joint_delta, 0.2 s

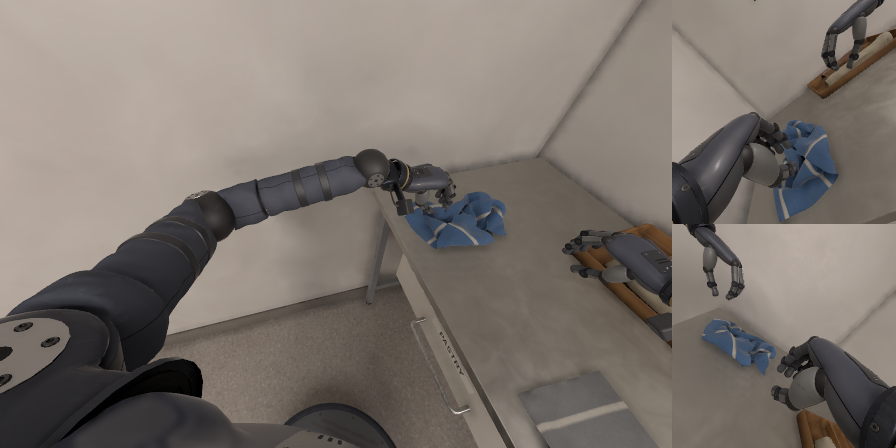R joints 57 82 -74 109 90 -9 -10, 559 -322 1002, 43 24 -87, 75 43 50, 21, tips 15 29 125, 21 65 125, 4 65 125, -13 65 122, -28 67 109. L joints 62 26 -67 90 61 -37 4, 619 -47 1002, 25 -34 -91, -53 74 -42, 20, tips 15 -29 124, 21 -64 126, 4 -64 125, -13 -65 122, -27 -67 110. Torso joints 729. Base. Head 20 49. Camera 123 27 1438, 62 23 -75, 34 -94 0

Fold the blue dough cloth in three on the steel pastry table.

R500499500499500500500501t500500500i500501500m500501500r500500500l500499500 L488511504536471490531499t500500500i500500500m500500500r500500500l500500500 B513500500
